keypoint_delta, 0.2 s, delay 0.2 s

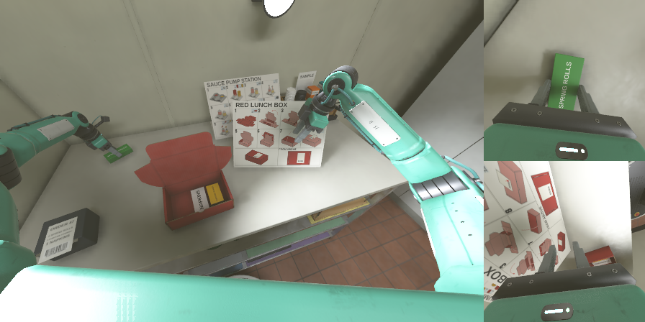R 206 375 472, -27 95 13, -4 13 -99, 34. L -637 572 586, 16 97 19, 77 0 -64, 54. Base. Head 3 47. Camera 600, 0 74 67, 100 0 0

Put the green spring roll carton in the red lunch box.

R500500500500499504500500495 L509473494496500504500500495 B500500500
